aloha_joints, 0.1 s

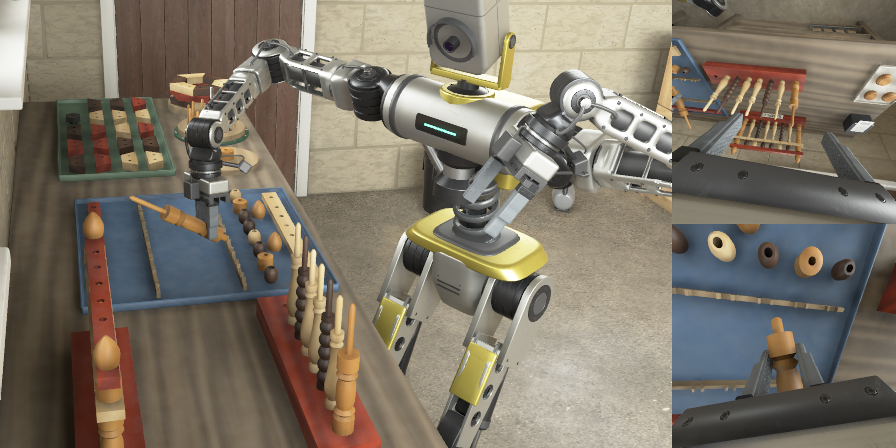R joints 68 93 -87 114 89 -65 30, 331 -409 91, 8 13 -99, 16 98 14, 32. L joints -16 100 52 122 117 -81 4, 367 274 395, 41 -34 -85, 64 77 0, 110. Torso joints 394. Base. Camera 1392 913 918, -67 -61 -43, -69 72 6
[-0.284, 1.751, 0.900, 2.123, 2.034, -1.415, 0.061, 1.00, 1.186, 1.625, -1.520, 1.990, 1.552, -1.139, 0.518, 0.29, 0.394, 0.000, 0.000, 0.000]

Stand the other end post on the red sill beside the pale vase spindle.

[-0.284, 1.750, 0.900, 2.123, 2.034, -1.415, 0.061, 1.00, 1.165, 1.564, -1.509, 2.140, 1.337, -0.983, 0.664, 0.00, 0.394, 0.000, 0.000, 0.000]
